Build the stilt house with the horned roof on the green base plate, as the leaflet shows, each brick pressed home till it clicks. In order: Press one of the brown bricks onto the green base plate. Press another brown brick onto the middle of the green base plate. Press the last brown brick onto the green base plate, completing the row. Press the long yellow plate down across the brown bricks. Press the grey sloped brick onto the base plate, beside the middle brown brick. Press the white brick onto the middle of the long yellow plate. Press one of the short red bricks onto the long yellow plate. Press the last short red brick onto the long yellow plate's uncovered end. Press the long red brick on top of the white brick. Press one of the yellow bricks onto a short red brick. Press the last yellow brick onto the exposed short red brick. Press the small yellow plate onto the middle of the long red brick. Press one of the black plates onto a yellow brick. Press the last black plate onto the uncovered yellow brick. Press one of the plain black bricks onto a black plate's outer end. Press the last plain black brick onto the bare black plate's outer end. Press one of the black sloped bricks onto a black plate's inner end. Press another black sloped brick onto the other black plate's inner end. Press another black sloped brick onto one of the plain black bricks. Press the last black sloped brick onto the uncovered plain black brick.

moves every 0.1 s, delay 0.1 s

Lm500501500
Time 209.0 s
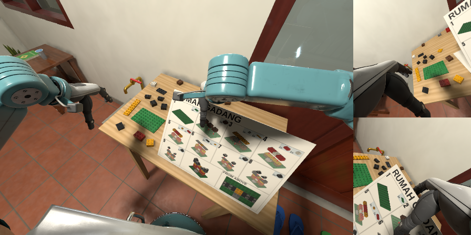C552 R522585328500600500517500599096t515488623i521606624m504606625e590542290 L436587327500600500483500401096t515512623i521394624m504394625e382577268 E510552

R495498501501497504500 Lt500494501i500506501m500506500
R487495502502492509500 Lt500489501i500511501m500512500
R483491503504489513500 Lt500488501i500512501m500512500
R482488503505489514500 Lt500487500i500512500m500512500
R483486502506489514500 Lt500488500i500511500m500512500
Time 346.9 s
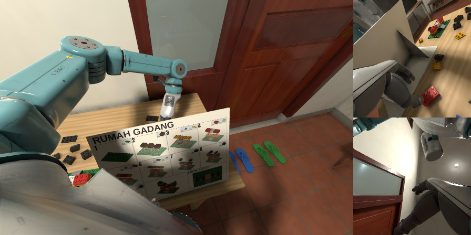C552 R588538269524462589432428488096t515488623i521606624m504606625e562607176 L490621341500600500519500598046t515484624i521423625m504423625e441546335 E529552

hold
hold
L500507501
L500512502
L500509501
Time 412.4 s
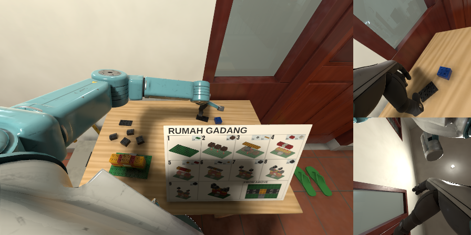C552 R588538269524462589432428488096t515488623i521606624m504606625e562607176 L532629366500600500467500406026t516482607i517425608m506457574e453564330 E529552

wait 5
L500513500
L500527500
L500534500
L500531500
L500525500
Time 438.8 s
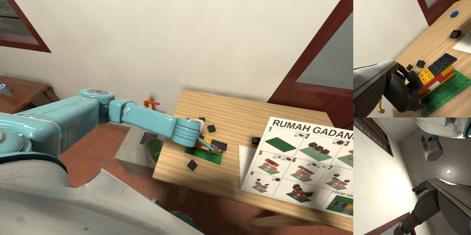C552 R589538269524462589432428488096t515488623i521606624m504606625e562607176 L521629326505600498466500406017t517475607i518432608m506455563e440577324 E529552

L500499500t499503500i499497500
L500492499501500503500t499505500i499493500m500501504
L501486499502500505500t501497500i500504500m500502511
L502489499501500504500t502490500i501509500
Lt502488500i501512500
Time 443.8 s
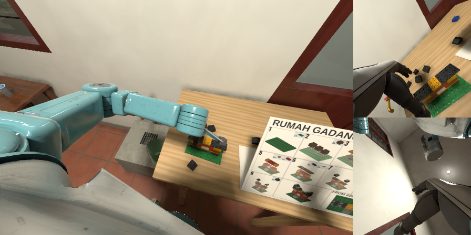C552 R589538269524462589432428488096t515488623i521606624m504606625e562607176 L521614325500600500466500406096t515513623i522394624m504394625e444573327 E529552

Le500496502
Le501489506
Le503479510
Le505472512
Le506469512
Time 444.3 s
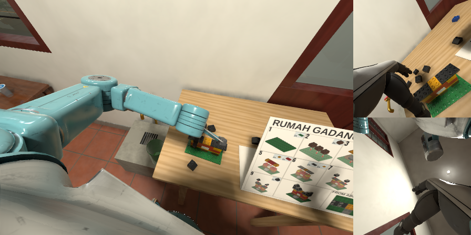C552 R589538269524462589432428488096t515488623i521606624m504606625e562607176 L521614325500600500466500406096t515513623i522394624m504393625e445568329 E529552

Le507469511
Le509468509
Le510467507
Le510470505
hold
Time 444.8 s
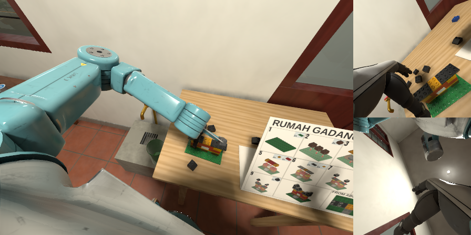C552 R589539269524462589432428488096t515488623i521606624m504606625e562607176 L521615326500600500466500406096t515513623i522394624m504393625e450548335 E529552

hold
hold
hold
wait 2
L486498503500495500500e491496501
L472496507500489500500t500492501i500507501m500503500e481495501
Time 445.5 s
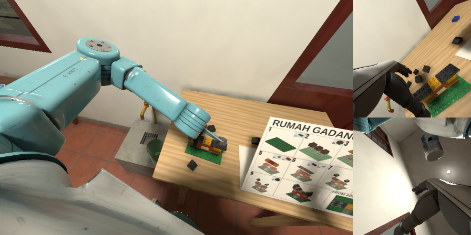C552 R589539269524462589432428488096t515488623i521606624m504606625e562607176 L519614326500600500469500405096t515513623i522394624m504393625e449547335 E529552

L462495510500485500500t500487501i500513501m500509500e472497500
L457495512500483500500t500484501i500515501m500512500e467498498
L456495515500482500500t500487500i500513500m500512500e465497497
L457497518500481501500t500487500i500512500m500512500e465496496
L459499523500481501500t500488500i500512500m500512500e468498493
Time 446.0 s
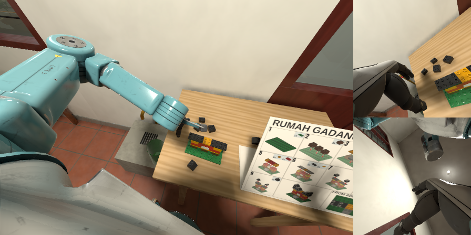C552 R589538269524462589432428488096t515488623i521606624m504606625e562607176 L500612332501600500496500400070t515495624i521413625m504407625e435545335 E529552

L466501528500482500500t500494500i500505500m500512500e472497493
L483507533500482500500t500496500i500504500m500506500
L504512535500482501500t500497500m500505500
L525514527500482501500t500498500i500503500m500501500
L538514517500482500500t500491499i499507499m500503499
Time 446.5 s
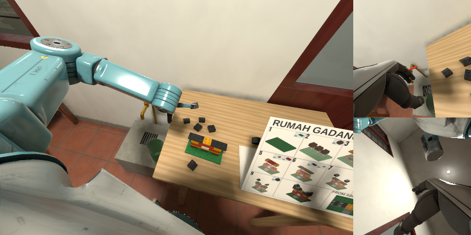C552 R589538269524462589432428488096t515488623i521606624m504606625e562607176 L493616349500600500533500406048t515484624i521422625m504420625e432547334 E529552

L544513509501482500500t500499500i500501500m500501500e558513503
L545512504501482500500m500502500e560513498
L546511501501482500500e559514493
L545510499500482500500i500498500e557514488
L541508497500484500500i500499500e552512485
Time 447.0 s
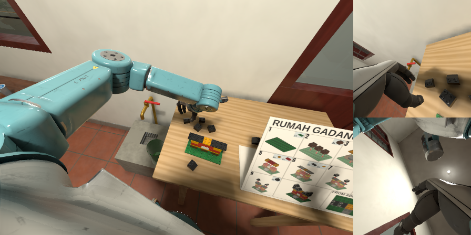C552 R589539269524462589432428488096t515488623i521606624m504606625e562607176 L515622351499600500560500420045t515483624i521424625m504423625e457553333 E529552

L535506497501487499500e543509484
L520505498501492499500
hold
hold
hold
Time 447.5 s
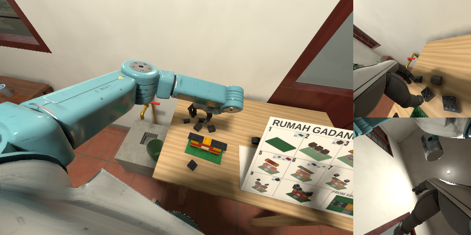C552 R589538269524462589432428488096t515488623i521606624m504606625e562607176 L526624350500600500572500431045t515483624i521423625m504423625e475557327 E529552

hold
hold
L500513500
L501527500
L501534500
L500531500500501500500t500497500i500503500m500503500
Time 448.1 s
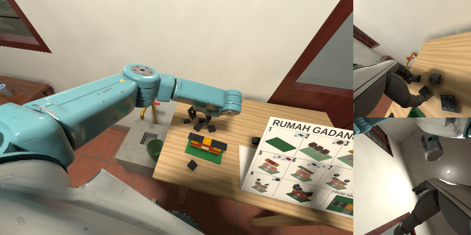C552 R589538269524462589432428488096t515488623i521606624m504606625e562607176 L527631350500600500572500430045t515483624i521423625m504423625e477562325 E529552

L500524500i500502500m500501500
L500517500t500491499i500505499m500502499
L500509500t500499500i500501500m500501500
Lt500494499i500505500m500503500
Lt500502501i500500501m500501501
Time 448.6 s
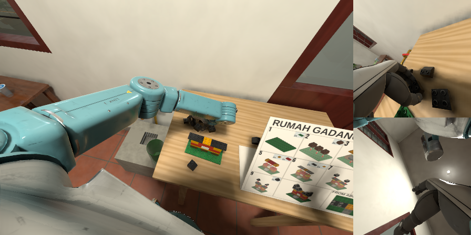C552 R589538269524462589432428488096t515488623i521606624m504606625e562607176 L526641350500600500571500430037t515477624i521427625m504425625e478566322 E529552

Lt500498500i500501500
Lt500491499i500505499m500503500
Lt500496500i500505500m500505500
Lt500497500m500505500
Lt500503500i500499500m500502500
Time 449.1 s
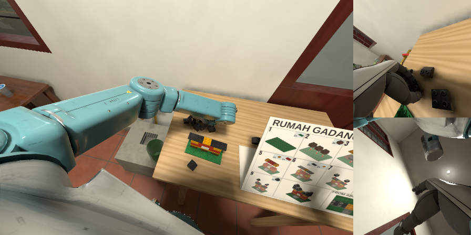C552 R589538269524462589432428488096t515488623i521606624m504606625e562607176 L526641351500600500571500430030t515474624i521430625m504429625e478566322 E529552

Lt501493498i500503499m500501499
Lt501485497i499508498m500503499
Lt502480495i499512497m500505498
hold
Li500514497m500507498
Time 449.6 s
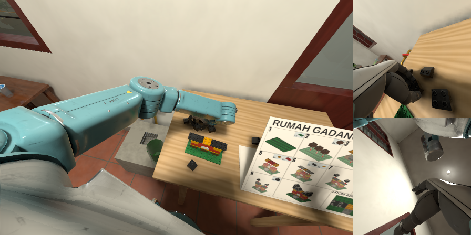C552 R589538269524462589432428488096t515488623i521606624m504606625e562607176 L526641351500600500571500430027t515472624i521430625m504430625e478566322 E529552

hold
hold
hold
L497486498500503500500t501479494i499515496m501507498e493489508
L494472495500508500500t502476492i499516495m501508497
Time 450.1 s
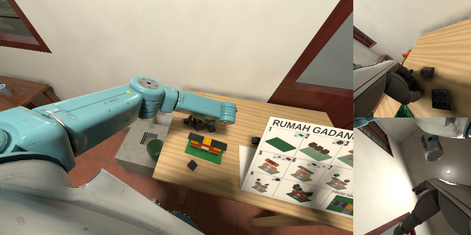C552 R589539269524462589432428488096t515488623i521606624m504606625e562607176 L526639350500600500570500429026t515472624i521431626m504431625e477565324 E529552

L489464491500513500500i499517495
L486462487500517501500
L487461483500519501500
L489463480499519500500e476475513
L492465475499519500500
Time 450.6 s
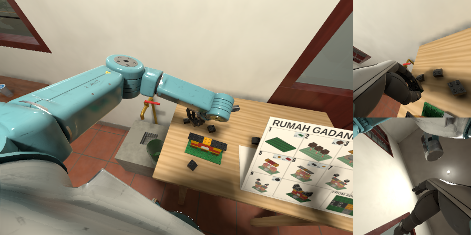C552 R589539269524462589432428488096t515488623i521606624m504606625e562607176 L521621344500600501549500413026t515472624i521432625m505431625e465556331 E529552

L496468471500519501500e490474507
L502474466500519501500e502474503
L508481463499519500500e507485500
L516489462499519500500e514497497
L522498464499519500500
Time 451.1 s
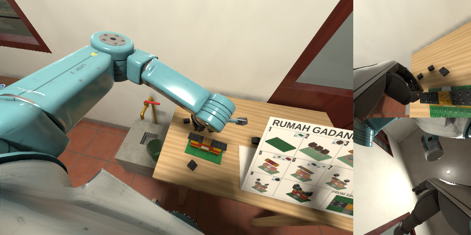C552 R589538269524462589432428488096t515488623i521606624m504606625e562607177 L521607327500600500515500401026t515472624i521432625m505431625e461543334 E529552

L529506469500519501500
L533513476500519500500
L536518486500519500500
L536521494499519500500e519505492
L532522501499517500500e513504494
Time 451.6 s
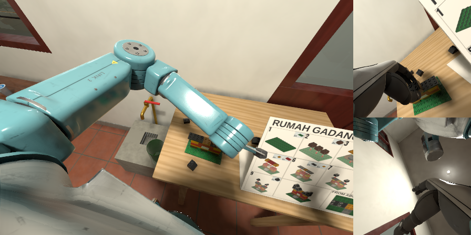C552 R589539269524462589432428488096t515488623i521606624m504606625e562607176 L538613314499600500480500402026t515472624i521432625m505431625e474547330 E529552

L525520507500513499500e507506496
L514513506500507499500
L504505503500503499500
hold
hold
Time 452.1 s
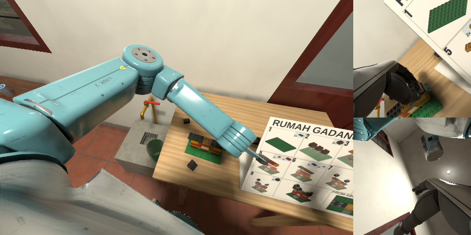C552 R589539269524462589432428488096t515488623i521606624m504606625e562607176 L546620316500600500464500407026t515472624i521432625m505431625e478549328 E529552

L500501500500499500500
L501503500500498500500
hold
Lt503475491m500508498
hold
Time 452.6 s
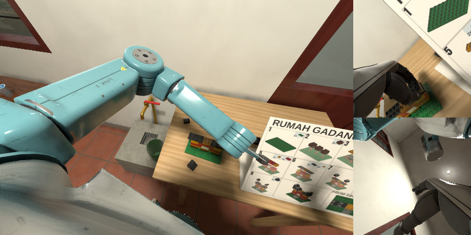C552 R589539269524462589432428488096t515488623i521606624m504606625e562607176 L547620316500600500466500406026t515472624i521432625m505431625e478549328 E529552

hold
L500501500
L500504500
L500506500
L500507500
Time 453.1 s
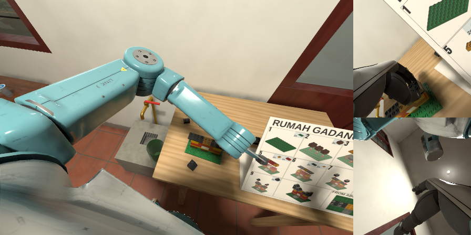C552 R589538269524462589432428488096t515488623i521606624m504606625e562607176 L547621316500600500466500406026t515472624i521431625m504430625e478550328 E529552

L500508500
hold
L499507500
L499507500
hold
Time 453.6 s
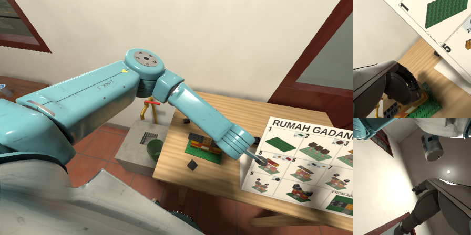C552 R589539269524462589432428488096t515488623i521606624m504606625e562607177 L547622316501600501466501406026t515472624i521431625m504431625e478551328 E529552

L499507500
hold
hold
L500500500t503481494i499513496m500506498
L500499500t501494498i500504499m500502499
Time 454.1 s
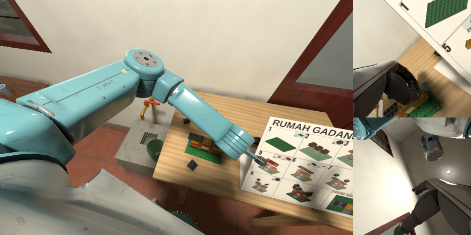C552 R589539269524462589432428488096t515488623i521606624m504606625e562607177 L547622316501600501466501406026t515472624i521431625m504431625e478551328 E529552

Lt500501500i500499500m500499500
Lt500501500
Lt500501500i500498500m500498500
L499498500t500502500i500498500m500498500
L493491500500498500500t500507500i500495500m500495500
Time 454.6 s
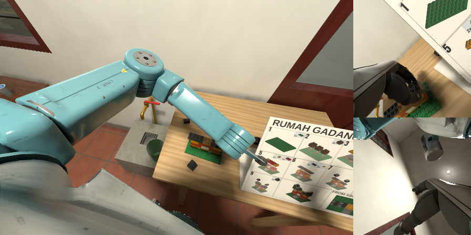C552 R589538269524462589432428488096t515488623i521606624m504606625e562607176 L547622316500600500466500406031t515474624i521429625m504428625e478551327 E529552

L486483501500496500500t500509500i500493500m500493500
L472483506500492500500i500495500m500496500
L462488515500488500500i500498500e472492512
L464495528500486500500e470493511
L473500538500485501500e473496508
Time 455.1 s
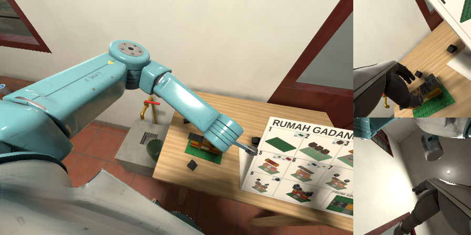C552 R589538269524462589432428488096t515488623i521606624m504606625e562607176 L532615322501600500482500402046t515483624i521422626m504422625e467546332 E529552

L488506544500485501500e485501503
L503511546500486500500e500504499
L518515543500486500500
L528516536500486500500
L531514525500488500500
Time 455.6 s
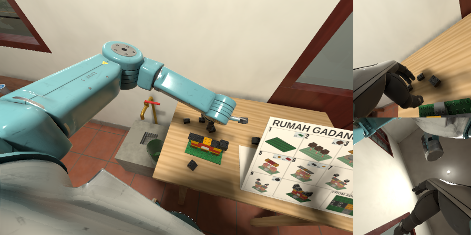C552 R589539269524462589432428488096t515488623i521606624m504606625e562607176 L535621344500600500509500400046t515483624i521422626m504422625e469550331 E529552

L528512515501490500500
L518507507
hold
L501500499500500499500
L500500499
